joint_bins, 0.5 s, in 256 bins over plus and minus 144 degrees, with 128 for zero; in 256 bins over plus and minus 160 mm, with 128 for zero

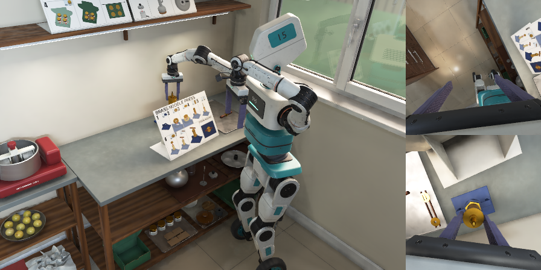R joints 119 22 123 68 -136 -65 -157, 400 -633 180, 0 0 -100, 100 -7 0, 60. L joints 151 38 -110 104 140 -100 61, 333 167 452, 0 0 -100, 0 -100 0, 128. Torso joints 401. Base. Camera 956 1436 1222, -30 -80 -52, -94 33 5

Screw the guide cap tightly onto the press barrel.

123 125 121 128 138 124 176 99 128 128 128 128 128 128 128 255 129 128 128 128
